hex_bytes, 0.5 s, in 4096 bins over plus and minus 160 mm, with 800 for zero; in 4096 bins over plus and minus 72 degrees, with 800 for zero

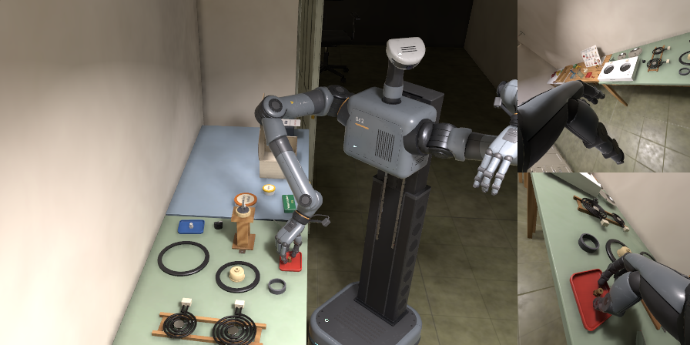R 106 1225 1431, 0 100 0, -82 0 -57, 14, tips 17 25 124, 25 68 125, 6 44 74, -13 40 65. L 598 703 1132, 0 100 0, 73 0 68, 96, tips 17 13 122, 29 -106 123, 6 -107 125, -18 -107 121. Camera 1250, 0 52 85, 100 0 0

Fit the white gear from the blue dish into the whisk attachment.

7F280265880280080DDA1800800800800800800800800800800800800800800800800800800000800800800800800800800800800800800800
